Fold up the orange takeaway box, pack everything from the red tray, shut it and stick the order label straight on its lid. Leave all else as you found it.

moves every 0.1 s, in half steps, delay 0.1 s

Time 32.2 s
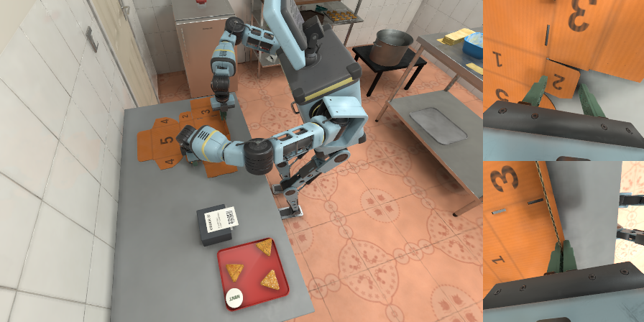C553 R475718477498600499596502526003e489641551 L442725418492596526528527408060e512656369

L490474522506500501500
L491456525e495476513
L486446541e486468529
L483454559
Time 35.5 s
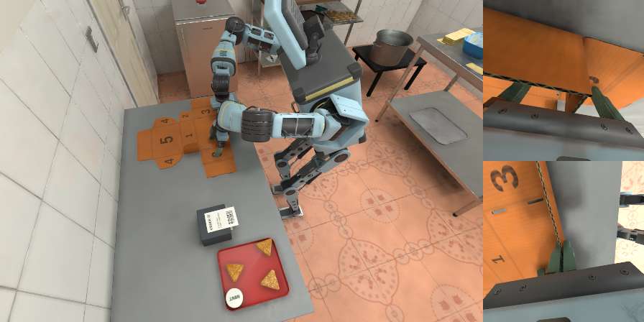C553 R475718477498600499597503526002e489641551 L463727437463592489529500404106e509636384

R497504501500500500500
R493460508
R495414520500504500500
R497416542497518501500e527454550
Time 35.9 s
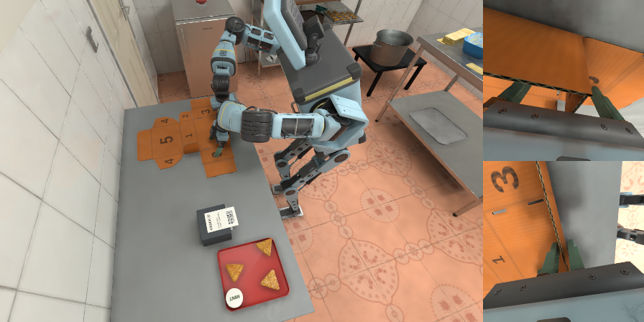C553 R474716478497600499597503526017e489640552 L463727437464592489529500404106e509636384

R495452570496538503500e532468573
R493484590496550503500e534486586
R492494592496554503500e537494585
R493500590496554503500e539502582
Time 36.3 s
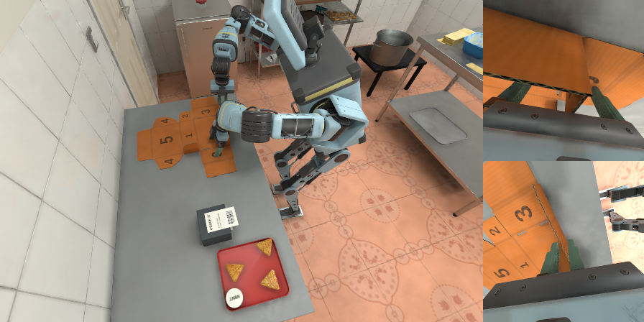C553 R474704492495600498600505502017e496633566 L463727437463592489529500404106e509636384

R491500589496554503482e542506576
R493522574497544501500e534514562
R494556547499528502500e513528535
R482570520498518499500e493532508
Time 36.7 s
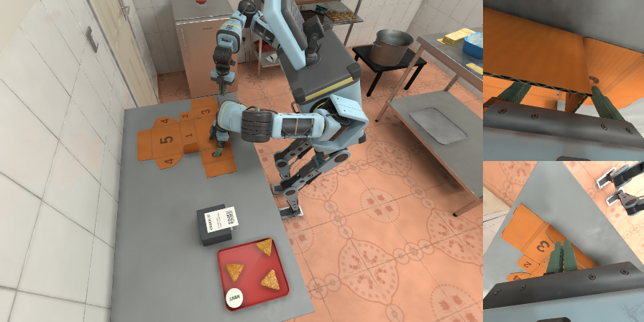C553 R473705510492600497593506464000e504634583 L463727437463592489529500404106e509636384

R459562500495516497500
R441538483492522493500
R433516469488534489500
R436502455484544484500
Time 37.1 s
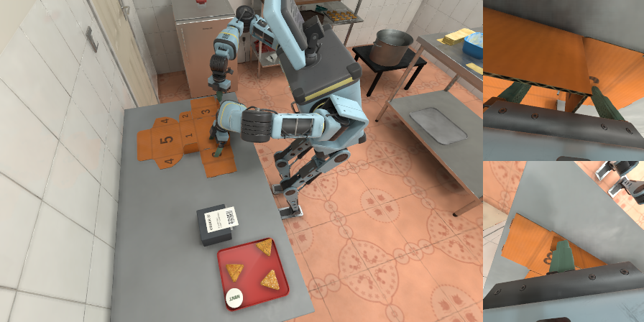C553 R466717511494600495587503451000e501641582 L463727437463592489529500404106e509636384

R449500444484548484500e473510458
R471500433485548482500e475504454
R490500423486548481500
R513500427487546479500
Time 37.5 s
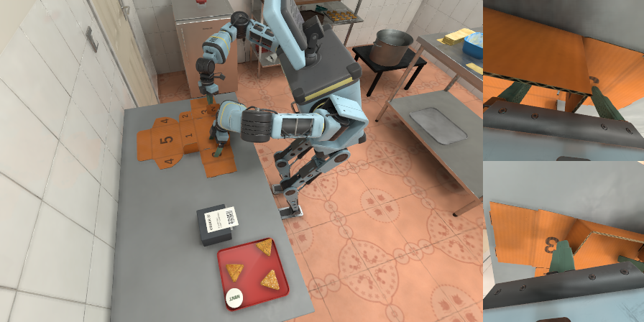C553 R456717500503599484564485425000e495644572 L463727437464592489530500404106e509636384

R532502435487546479500
R548504451490538481500
R560504467495526484500e500492500
R546504482500514488500
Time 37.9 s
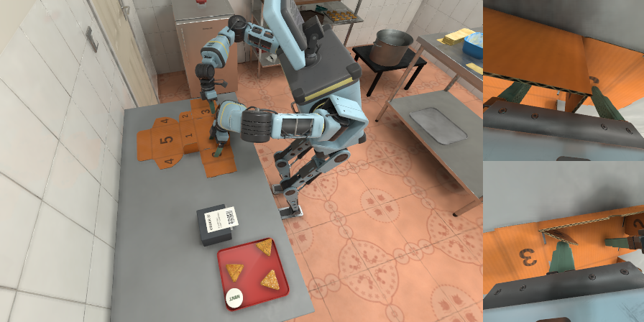C553 R462717486511596473533471410000e492645567 L463727437464592489530500404106e509636384

R522502494500506496500
R501476498
R487434502500500500540
R453424510504500505540
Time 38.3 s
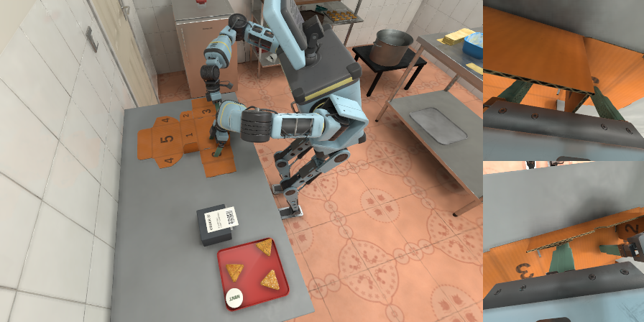C553 R469715484514595472525469408000e493643567 L463727437464592489528500404106e509636384

R413454520511500509540e494478469
R386488523516500509540e486490451
R378512526516500509528e477510439
R379532531516500509500e476528441
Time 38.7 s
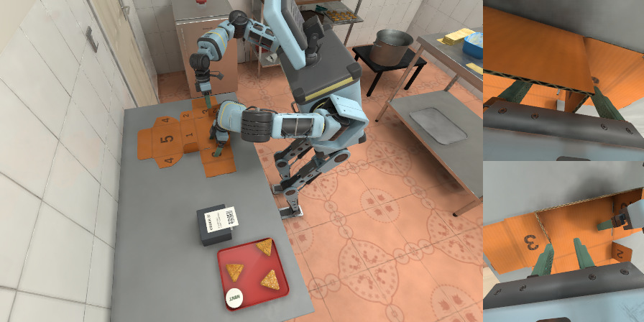C553 R453704487508597478526476406046e492639562 L463727437463592489528500404106e509636384

R384546531514500508500e475540433
R398552527510500506500
R416552524509500505500
R424544522509500505500
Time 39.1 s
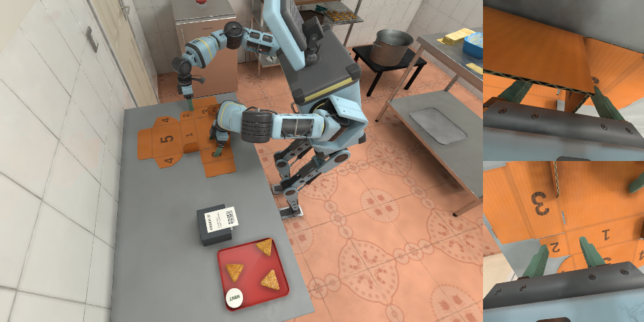C553 R429713494504599487527487405060e487647548 L463727437464593489528500404106e509636384

R444536514
R473520508
R492508502502500501500
hold
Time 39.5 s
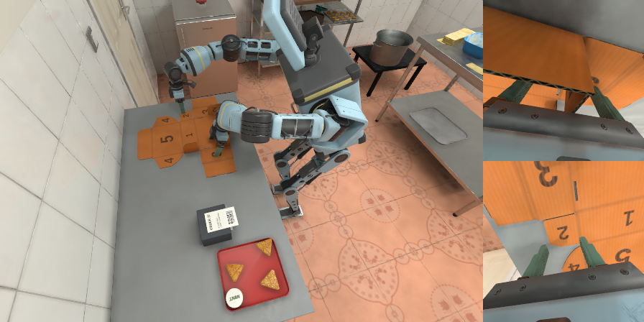C553 R419719497503600491527490404060e485655537 L463727437464593489528500404106e509636384

hold
hold
hold
R496504500
hold
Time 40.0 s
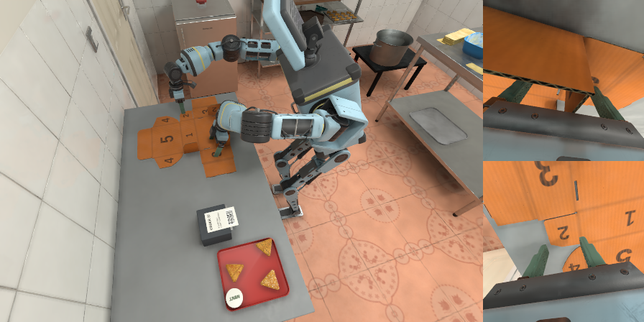C553 R419719497502600491527491404060e485655537 L463727437464592489528500404106e509636384

hold
hold
R502528505500502500500
R505552512500504500500
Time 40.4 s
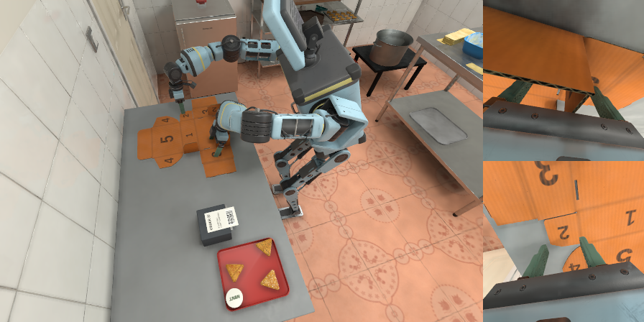C553 R419720497502600491527491404060e485655537 L463727437464592489528500404106e509636384

R501552510
R497534501e500512496
R501516487
R504506477
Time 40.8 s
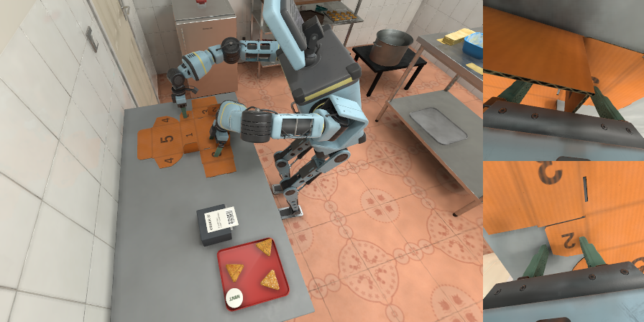C553 R419729498502600491525491404060e485659539 L463727437464592489528500404106e509636384

R504500481
R500498488
R497494496
R497488498498500499500
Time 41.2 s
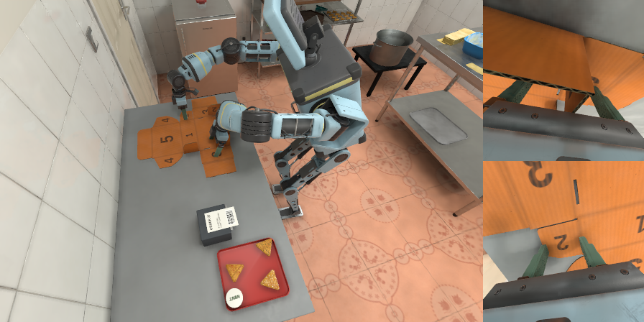C553 R420728495502600491525491404060e485659537 L463727437464592489528500404106e509636384

R498474495492500498500
R500460491487500495500
R502454485484500496500
R503460483486500497500
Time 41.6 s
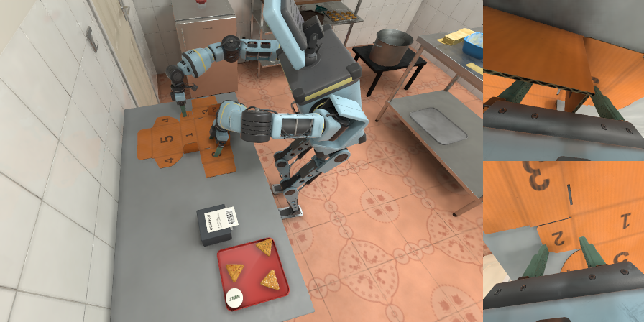C553 R421721494504599485525484404060e485657539 L463727437464592489528500404106e509636384

R496490503487500495500
R491524525489500496500
R490546531490500497500
R490546522492500498500e500524509
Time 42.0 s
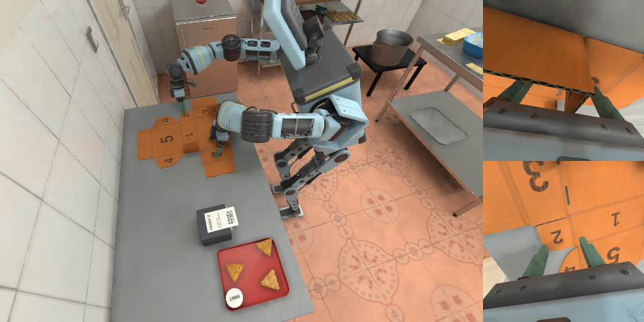C553 R420721496506597476524475406060e485657542 L463727437464593489528500404106e509636384

R497530501492500498500
R503504483494500499500
R504476477496500500500
R503454474498500499500
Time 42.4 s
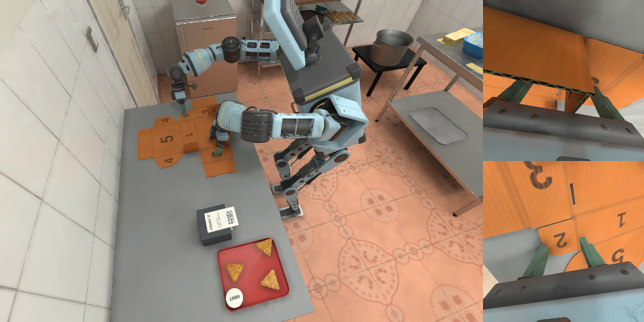C553 R420725495507595470524470408060e485661544 L463727437464592489528500404106e509636384

R507448463
R511456447
R515476433498500499500
R516496426495500497500
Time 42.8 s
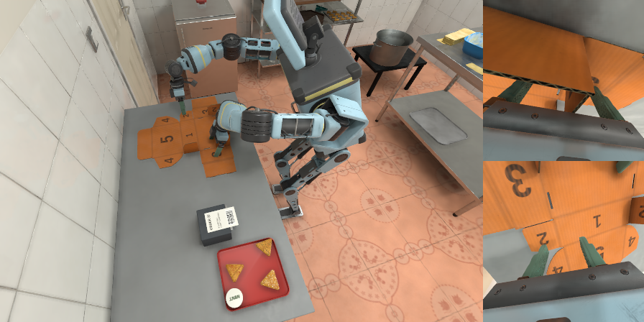C553 R423714486508595470524469408060e485656541 L463727437464592489528500404106e509636384

R517514425489500496500e498510467
R515528428484500496500e498518471
R511546444488500498500
R506560460
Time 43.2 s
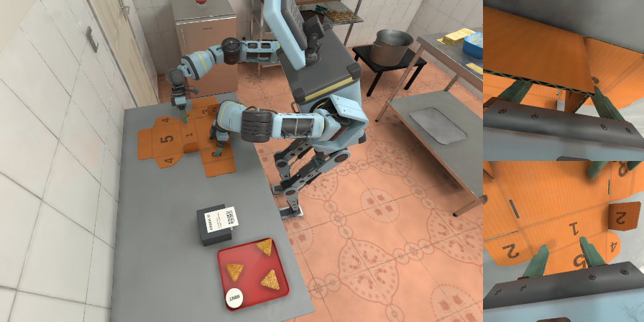C553 R427718470510592462523461411060e485657534 L463727437464592489528500404106e509636384

R500540479
R498512495
R491472525508500502500
R483448548519500504460
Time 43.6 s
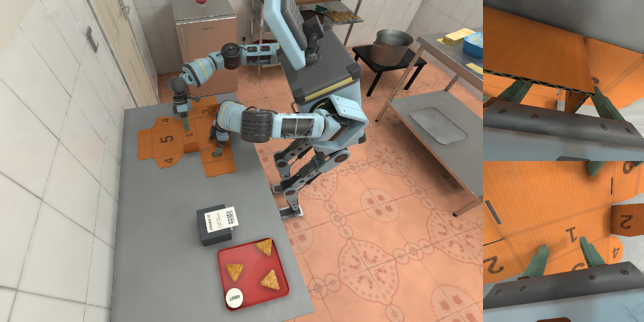C553 R428724467510592461523460411060e485662531 L463727437464592489528500404106e509636384

R470466561534500510460
R463500566545500514460
R462518559543502522500e504478484
R469520547533502527500
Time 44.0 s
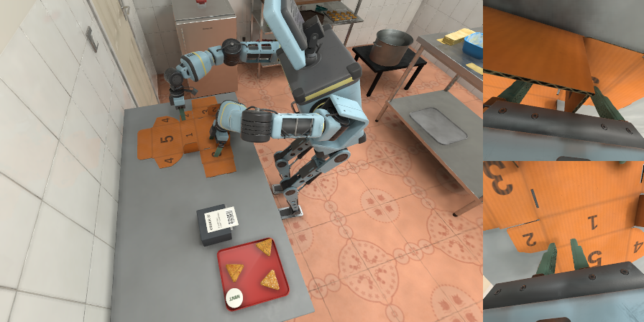C553 R422718480502599486525486404020e486656529 L463727437464592489528500404106e509636384

R481514530517502519500
R491508511505500507500
hold
hold
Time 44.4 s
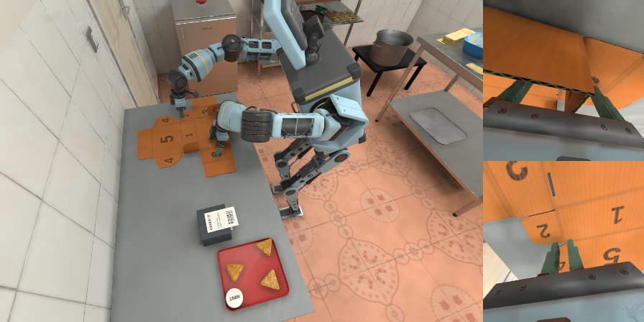C553 R419720486490599497526500403016e486652532 L463727437464592489528500404106e509636384

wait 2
R497456498
R498418503499500497500
R501430531494500490500
R506480558492500482540
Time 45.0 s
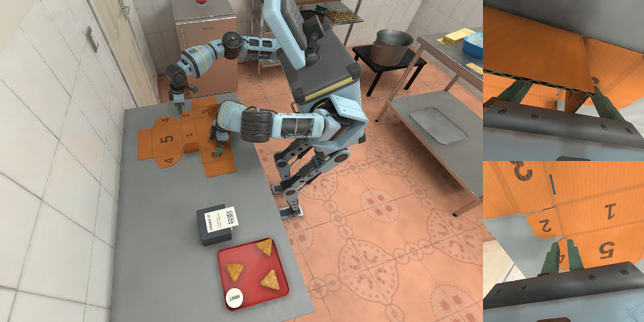C553 R418711486490599497525499403016e486648532 L463727437464592489528500404106e509636384

R503534561492500482540e497520535
R499570547495498488539e493532521
R497556526498498495500e494526510
R498522508499500497500e498512503
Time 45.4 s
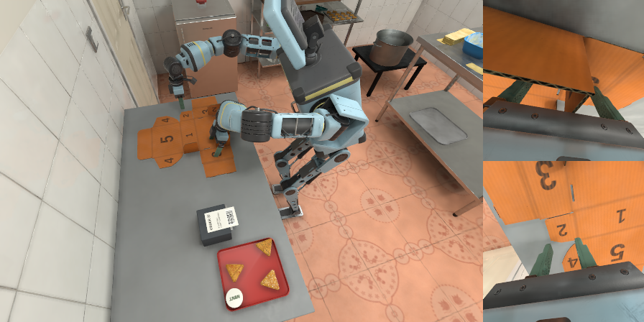C553 R419715498501600492525492404050e486651539 L463727437464592489528500404106e509636384

Re500502500
hold
hold
hold
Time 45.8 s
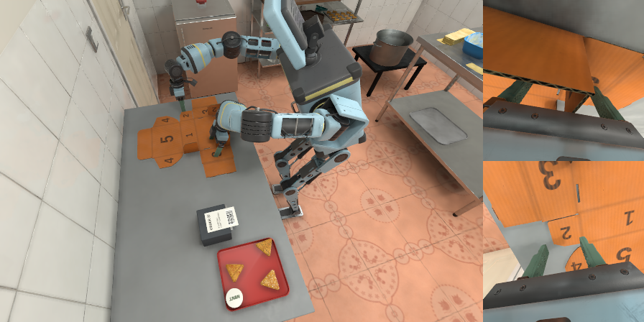C553 R420717499502600491525491404060e486652540 L463727437464592489528500404106e509636384

R498534499
R499564497
R501564498
R497540496
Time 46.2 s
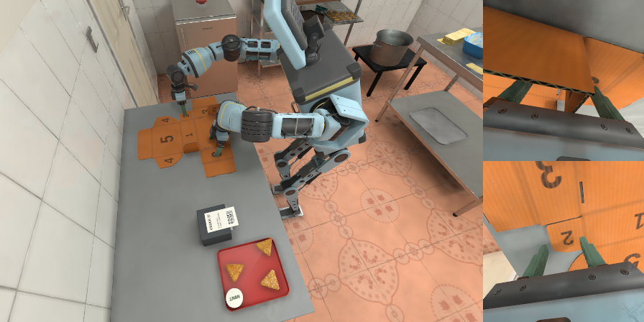C553 R420726498502600491525491404060e485656540 L463727437464592489528500404106e509636384

R501520487
R504506477
R502496480
R502494485
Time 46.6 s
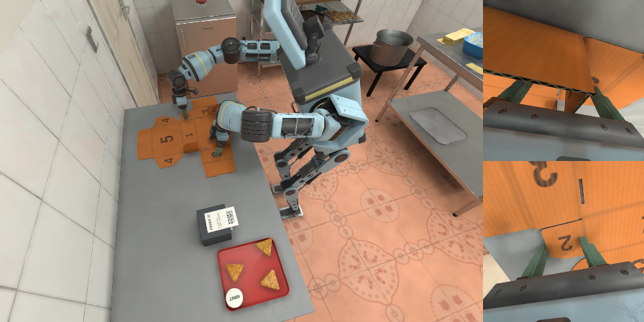C553 R420729497502600492525492403062e485659539 L463727437464593489529500404106e509636384

R503492486
R503488486
R504474481490498497500
R506460478482498495500
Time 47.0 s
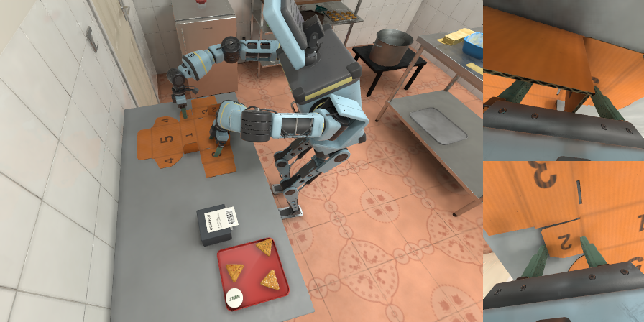C553 R420726496501600492525492404062e485658538 L463727437464593489529500404106e509636384

R508456473481500494500
R509462471483500493500e502484505
R502490492485498494500e502500513
R491520525486500497500e498516524
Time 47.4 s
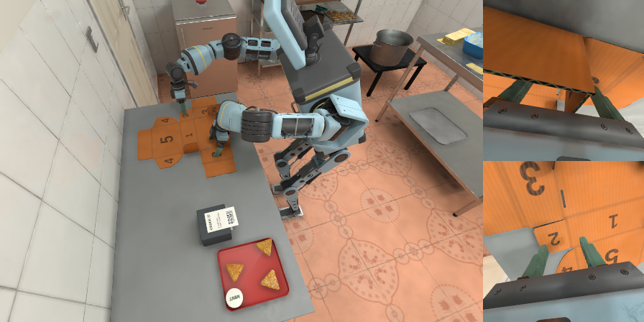C553 R422718492505598480525480405060e485655540 L463727437464593489529500404106e509636384

R488544534489500496500
R490546522492500498500
R498530499492500498500
R500502484492500498500
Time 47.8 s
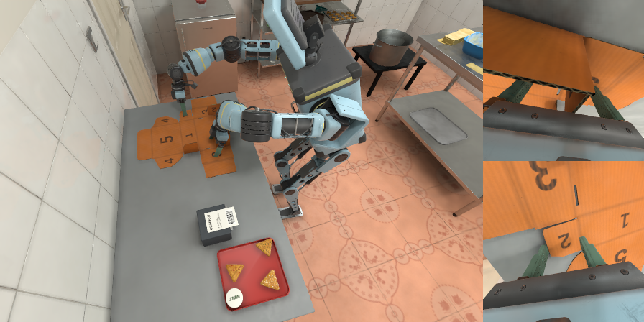C553 R420726497507596473524472407060e485660544 L463727437464593489529500404106e509636384

R504474477
R508454465
R513448448
R518456432
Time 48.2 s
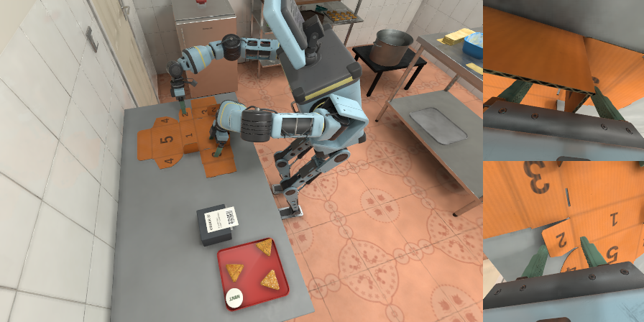C553 R421719494507595471524470408060e486658544 L463727437464592489529500404107e509636384

R514474430497500498500e500484468
R515494428494500499500e498492467
R517514425489500496500e499512469
R515526428484500496500e497524473
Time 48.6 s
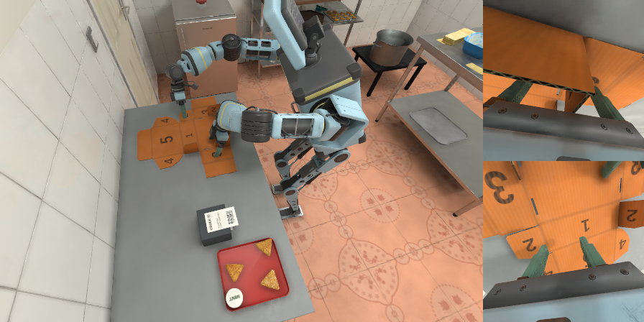C553 R425714478508594468524467409060e485654538 L463727437464593489529500404107e509636384

R512548442488500498500
R506556460494500499500
R502542480
R497512496
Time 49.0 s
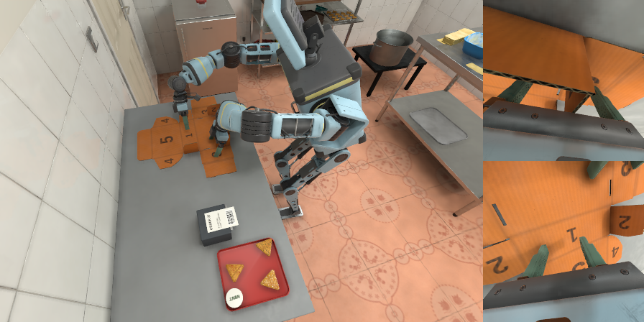C553 R428724467510591461523459412060e485661532 L463727437464593489529500404107e509636384

R491472525508500502500
R483448548519500504460
R470464561534500510460
R463500566545502514460
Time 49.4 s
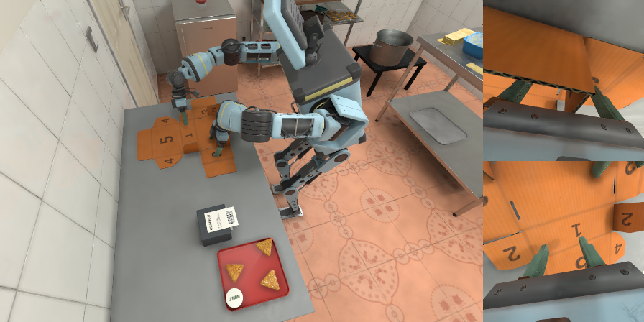C553 R426717473508595469524468408051e485658533 L463727437464592489529500404107e509636384

R462520559543502522472e506476485
R468520549533502527500
R481514530517502519500
hold
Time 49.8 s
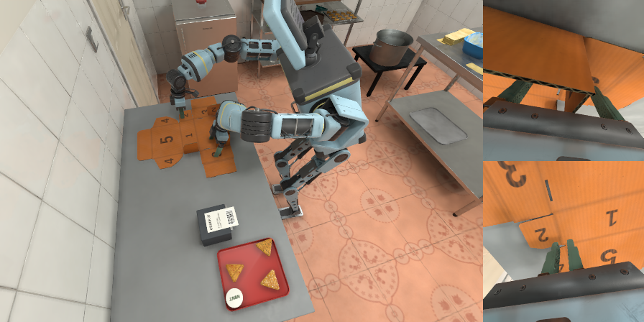C553 R419720485491600496526499403016e486652531 L463727437464592489529500404107e509636384

hold
R497502498500500500500
R498500503500500500540
R501494535496500491540
R502492565492498482540
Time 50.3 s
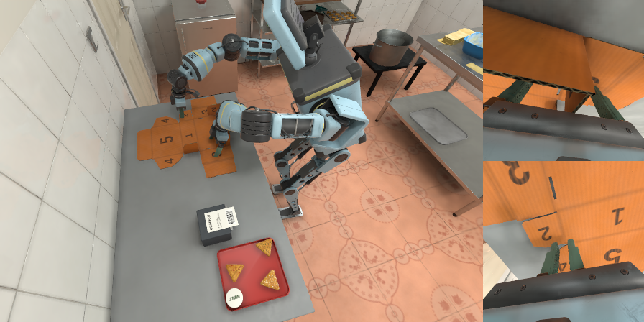C553 R419720486491599497525499403025e486651532 L463727437464593489529500404107e509636384

R501522564492498482528
R502554542493500487500
R501560519
R496544507499500497500
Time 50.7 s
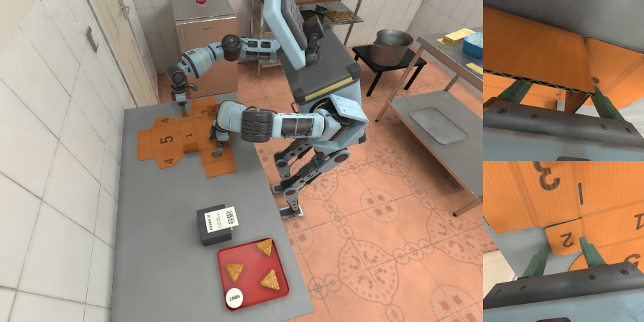C553 R420726498502600491525491404060e485656540 L463727437464593489529500404107e509636384

R496524500
hold
hold
R502506485
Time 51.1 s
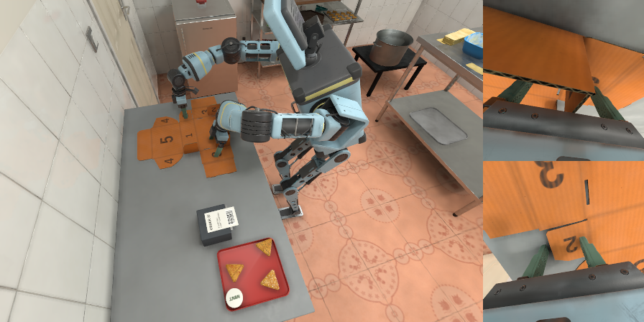C553 R420729498502600492525491404060e485659539 L463727437464592489529500404107e509636384

R505506475e499494486
R505502475
R502500485
R500494488
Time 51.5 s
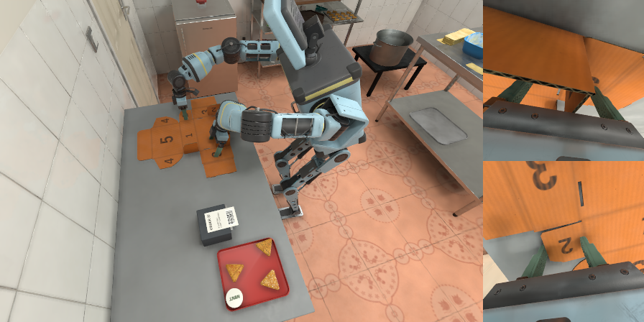C553 R421729496502600492525492403062e485658537 L463727437464593489529500404107e509636384

R500488488
R502474485490500497500
R504460481484500496500
R505454475482498495500
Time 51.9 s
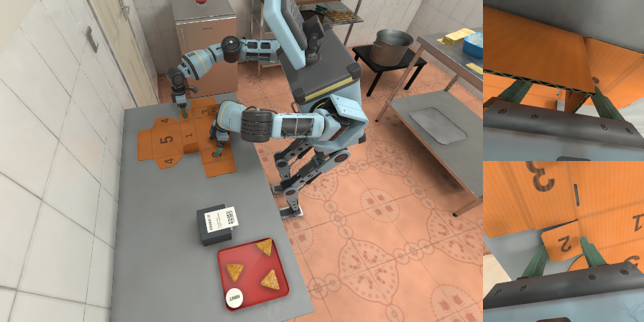C553 R421725495503599489524488404061e485657538 L463727437464593489530500404107e509636384

R506460476484498496500
R499492497484500496500
R492524523486500497500
R488544530490500497500
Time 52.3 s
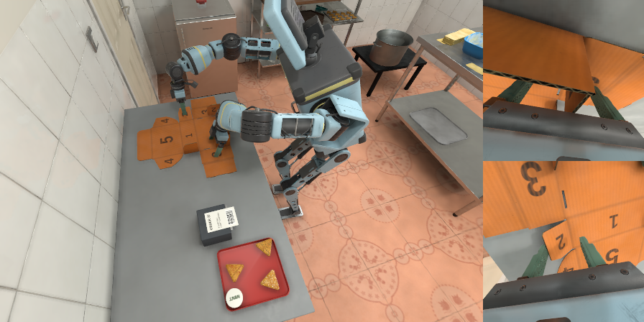C553 R421720494506597477525477406060e485655541 L463727437464592489530500404107e509636384

R490544522492500498500
R498528499492500498500
R502504485492500498500
R504474477e498480495
